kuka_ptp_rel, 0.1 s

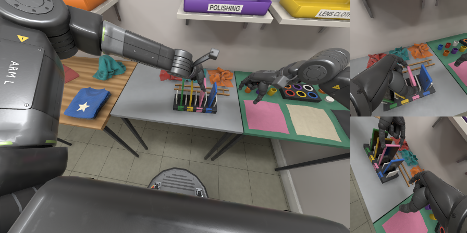R joints 77 65 -68 110 -101 62 -169, 491 -254 171, 0 0 -100, 83 55 0, 50, tips 15 2 125, 15 91 126, 7 44 74, -10 41 66, -21 39 60. L joints 114 17 -120 100 55 -39 120, 536 -62 171, 2 -49 -87, -100 -4 0, 43, tips 16 -7 124, 15 -86 125, 6 -45 63, -10 -43 56, -22 -41 51. Torso joints 260. Base. Head 8 54. Camera 98 8 555, 52 8 -85, 14 -99 -1

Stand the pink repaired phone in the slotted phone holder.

R: GRIP(50.4)
L: PTP_REL {A1 -0.14, A2 -0.04, A3 0.01, A4 -0.04, A5 -0.17, A6 -0.03, A7 0.09}
L: GRIP(28.1)
